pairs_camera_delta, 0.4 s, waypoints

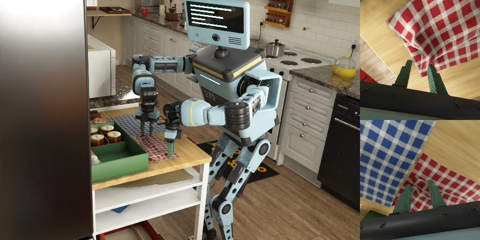R -168 64 1941, -7 92 38, 95 18 -26, 34. L -41 146 1761, -6 92 38, 21 -36 91, 34. Base. Camera 848, 6 -92 -39

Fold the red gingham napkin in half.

R: position x=+2 y=-19 z=-7 rotation rx=+0.1 ry=+0.0 rz=+0.0 | L: position x=+1 y=-19 z=-8 rotation rx=-0.1 ry=+0.0 rz=-0.1 | base forward=+0 left=+0 turn_left=+0.0
